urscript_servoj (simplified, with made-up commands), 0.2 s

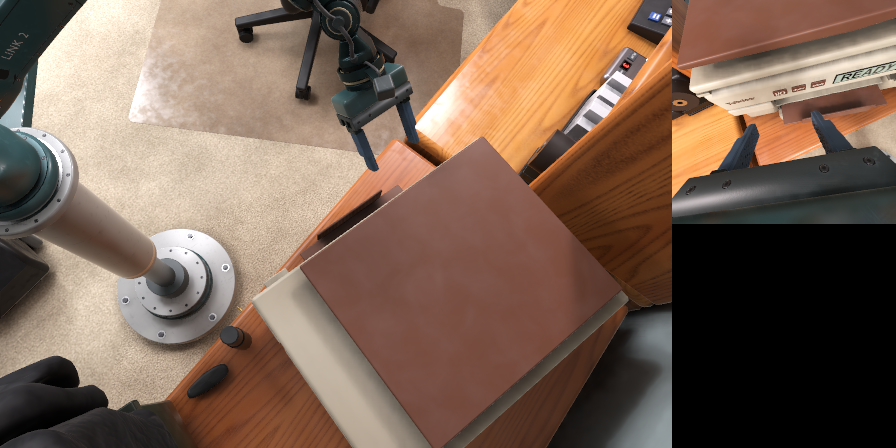R joints -19 51 88 46 23 53, 581 7 164, 35 -57 -74, -85 -52 0, 74. Camera 429 -324 845, 7 30 -95, 99 -10 4
servoj([-0.3397, 0.8823, 1.5323, 0.7946, 0.3972, 0.9207])
rq_move(84)

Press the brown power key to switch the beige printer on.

servoj([-0.3836, 0.8361, 1.5518, 0.8160, 0.4458, 0.9274])
rq_move(65)
